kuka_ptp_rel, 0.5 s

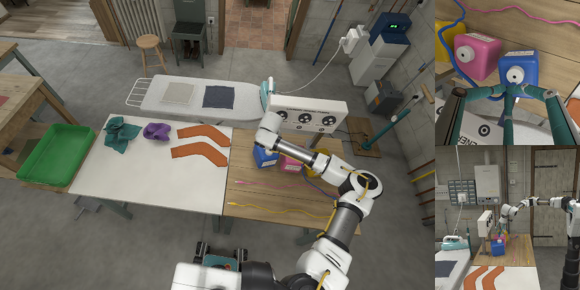R joints 87 37 -93 103 66 -91 -10, 663 -192 227, 28 -22 -93, 26 96 -15, 3, tips 0 -10 200, 4 2 198, -7 6 199. Torso joints 456. Base. Camera 49 3 1147, 52 8 -85, 15 -99 0

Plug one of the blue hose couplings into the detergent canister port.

PTP_REL {A1 0.65, A2 -6.06, A3 -2.65, A4 -6.46, A5 1.31, A6 -5.25, A7 -2.31}
GRIP(0.0)
